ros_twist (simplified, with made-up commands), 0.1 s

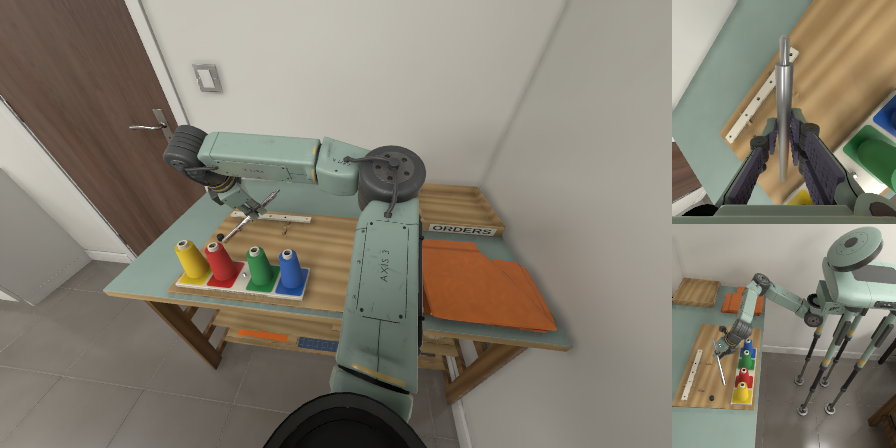R 736 280 935, 48 -11 -87, -74 -59 -33, 15. Base. Camera 240 7 1311, 76 7 -64, 9 -100 0

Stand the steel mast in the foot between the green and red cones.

twist: {linear: {x: -0.056, y: -0.002, z: 0.042}, angular: {x: -0.42, y: -0.37, z: 0.47}}
gripper: {position: 0.000}
cmd_vel: {linear: {x: 0.000, y: 0.000}, angular: {z: 0.00}}
